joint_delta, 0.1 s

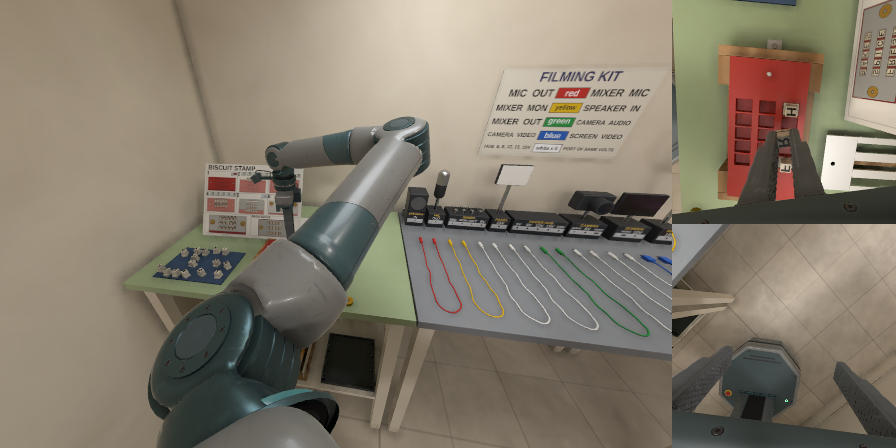R joints 117 29 -91 107 -63 95 -101, 514 -96 257, 0 0 -100, 0 -100 0, 128. L joints 110 19 90 106 73 78 31, 286 706 111, -1 0 -100, 43 90 0, 15. Torso joints 618. Base. Head 60 31. Camera 101 79 527, 43 74 -51, 86 -50 0

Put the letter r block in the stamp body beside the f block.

R501499501500501500501500 L507470529501497482413485 T499
